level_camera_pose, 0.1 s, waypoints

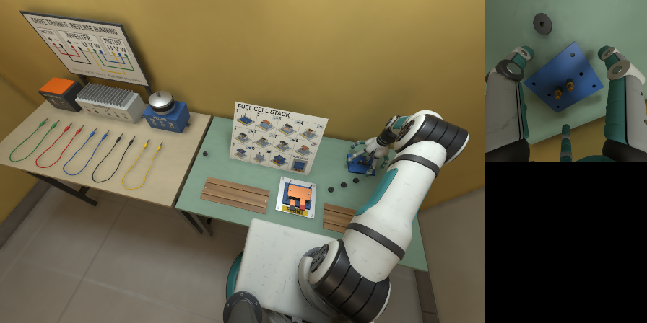R 620 856 525, 0 100 0, 18 0 98, 156, tips 0 -86 146, 82 -27 147, 51 70 146, -50 69 146, -81 -26 146. Base. Camera 909, 0 86 51, 100 0 0
R655714381500600500518500598156t500500500i500500500m500500500r500500500l500500500 B500500500

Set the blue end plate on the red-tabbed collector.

R654720381500600500518500598156r499501500
